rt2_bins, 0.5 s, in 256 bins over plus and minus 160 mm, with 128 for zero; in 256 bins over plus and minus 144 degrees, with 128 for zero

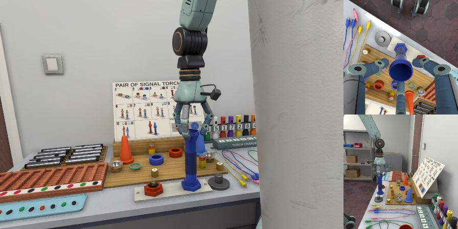R 363 -1 183, 0 0 -100, 27 96 0, 57, tips 0 -36 146, 31 18 146, -31 18 147. Base. Camera -134 303 351, 88 -43 -19, -45 -89 -3

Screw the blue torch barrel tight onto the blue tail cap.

0 128 128 128 128 128 141 154 128 128 128 128 128 128 128 128 128 128 128 128
